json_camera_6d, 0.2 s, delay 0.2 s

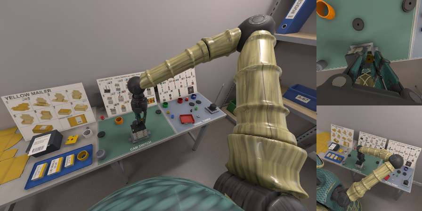R -101 80 649, 0 75 66, 100 2 -2, 20. Base. Camera 637, 0 -75 -66
{"arm": {"position": [-0.101, 0.080, 0.649], "rotation": [0.031, -0.658, 0.753, 1.000, 0.020, -0.023], "gripper": 0.020}, "base": [0.000, 0.000, 0.000]}

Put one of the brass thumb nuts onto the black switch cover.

{"arm": {"position": [-0.101, 0.083, 0.652], "rotation": [0.031, -0.658, 0.752, 1.000, 0.020, -0.024], "gripper": 0.012}, "base": [0.000, 0.000, 0.000]}
